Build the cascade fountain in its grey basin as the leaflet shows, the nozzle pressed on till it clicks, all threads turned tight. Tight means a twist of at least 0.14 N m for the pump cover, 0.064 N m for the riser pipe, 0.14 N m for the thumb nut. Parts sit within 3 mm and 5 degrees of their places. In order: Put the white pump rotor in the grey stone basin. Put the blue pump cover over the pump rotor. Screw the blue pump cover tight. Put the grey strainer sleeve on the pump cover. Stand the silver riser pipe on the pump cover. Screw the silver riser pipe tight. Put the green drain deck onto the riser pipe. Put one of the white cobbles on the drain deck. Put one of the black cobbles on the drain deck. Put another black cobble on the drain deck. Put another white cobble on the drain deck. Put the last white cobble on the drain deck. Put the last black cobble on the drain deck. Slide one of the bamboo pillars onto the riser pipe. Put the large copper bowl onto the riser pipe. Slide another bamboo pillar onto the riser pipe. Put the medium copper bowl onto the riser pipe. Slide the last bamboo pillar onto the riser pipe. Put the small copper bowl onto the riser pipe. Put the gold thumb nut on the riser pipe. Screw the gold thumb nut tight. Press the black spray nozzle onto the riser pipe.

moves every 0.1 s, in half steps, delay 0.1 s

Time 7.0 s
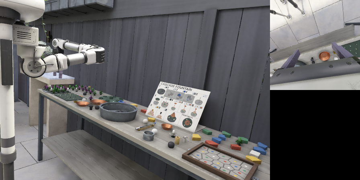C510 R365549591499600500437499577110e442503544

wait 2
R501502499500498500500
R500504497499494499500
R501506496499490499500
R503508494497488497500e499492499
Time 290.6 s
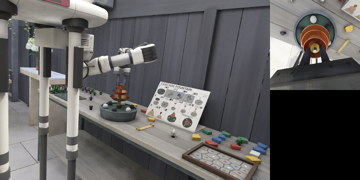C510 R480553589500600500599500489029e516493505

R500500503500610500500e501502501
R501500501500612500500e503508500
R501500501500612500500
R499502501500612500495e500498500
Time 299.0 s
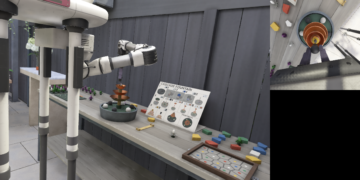C510 R479540589499600500500500400028e516495509

hold
hold
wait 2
R500508500
R500514500
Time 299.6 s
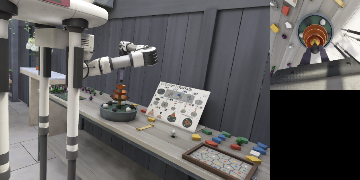C510 R480541589500600500500500400028e517496507

R500516500
R500514500
hold
R500504500
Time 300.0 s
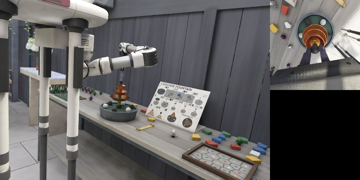C510 R480544589500600500500500400028e517498507

hold
hold
R500508500
R500516500
R500520500
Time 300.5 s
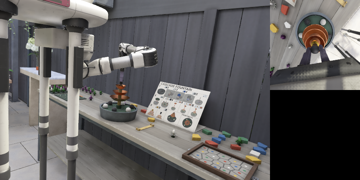C510 R480545589500600500500500400028e517498507

R500522500
R501524501
R501528501
R501530501
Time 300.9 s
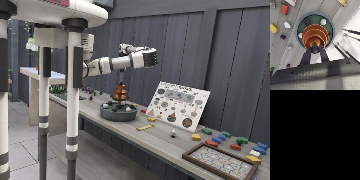C510 R480546589500600500500500400028e517498507

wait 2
R501522499
R501514499
R501506501
R500500500
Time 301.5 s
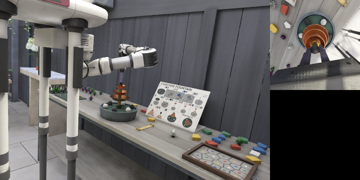C510 R480546589500600501500501400028e517498506

R500498500
hold
hold
R500498500500498500522
hold
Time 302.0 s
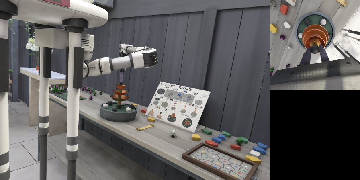C510 R480546589500600500500500400028e517498507

hold
hold
hold
hold
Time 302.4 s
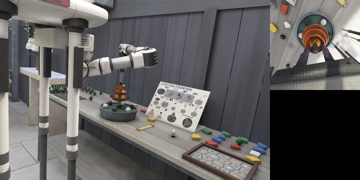C510 R480546589500600500501500400050e517498507

hold
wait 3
R501478496
R506456489
R516442465
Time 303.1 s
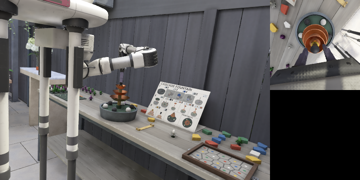C510 R480546589499600500501500400050e517497506

R526442438e495490438
R535456418e495502418
R538470416
R532482430499500499500e484492418
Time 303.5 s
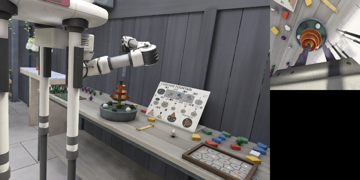C510 R485533577500600500501500400050e516495494

R523488449e478476435
R510494473e484478463
Re493490487
hold
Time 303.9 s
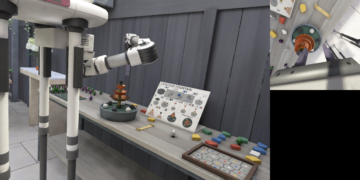C510 R490530566500600500501500400050e512492481

hold
hold
hold
hold
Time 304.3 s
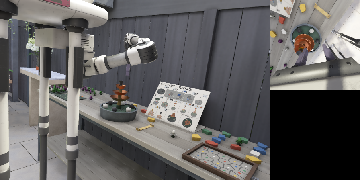C510 R490530566500600500501500400050e512492481

hold
hold
hold
hold
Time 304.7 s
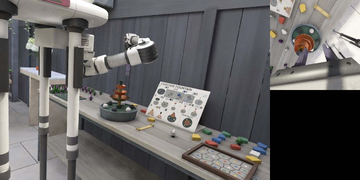C510 R490530566500600500501500400050e512492481

hold
hold
hold
hold
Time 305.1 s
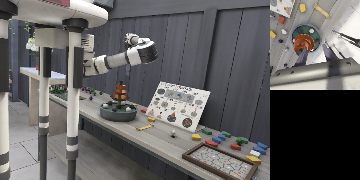C510 R490530566500600500501500400050e512492481

done
